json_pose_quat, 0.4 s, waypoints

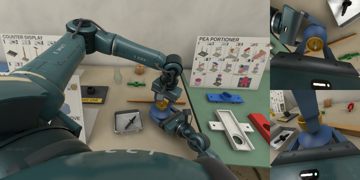R 437 113 34, 40 88 -24, 91 -41 0, 96. L 435 109 91, 0 0 -100, 17 99 0, 54. Base. Head 32 46. Camera 98 43 513, 59 37 -72, 53 -84 0
{"right": {"position": [0.437, 0.113, 0.034], "rotation": [0.334, -0.660, -0.426, -0.521], "gripper": 0.096}, "left": {"position": [0.435, 0.109, 0.091], "rotation": [0.000, 0.083, 0.997, -0.002], "gripper": 0.054}, "base": [0.000, 0.000, 0.000], "head": [0.564, 0.797]}

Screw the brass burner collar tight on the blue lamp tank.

{"right": {"rotation": [0.333, -0.661, -0.426, -0.520], "gripper": 0.084}, "left": {"rotation": [-0.001, 0.437, 0.899, -0.002], "gripper": 0.043}, "head": [0.562, 0.796]}
